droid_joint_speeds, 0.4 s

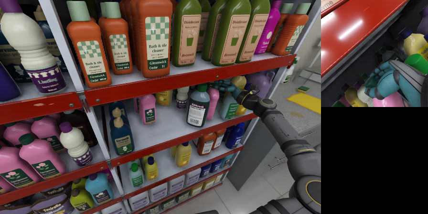R joints -90 -68 -90 78 16 36 9, 572 -220 1261, 48 88 3, 88 -48 -1, 25, tips 12 19 104, 19 56 105, 4 57 105. Torso joints 585. Base. Head -9 37. Camera 27 144 1572, 79 -13 -60, -16 -99 0

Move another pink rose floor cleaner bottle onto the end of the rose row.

[0.80, 0.10, 0.35, 0.87, 0.12, -0.49, 0.02, 0.87, 0.000, 0.000, 0.000, 0.000, 0.000, 0.000, 0.000, 0.000, 0.000, 0.000, 0.000, 0.000, 0.000, 0.00, 0.00]
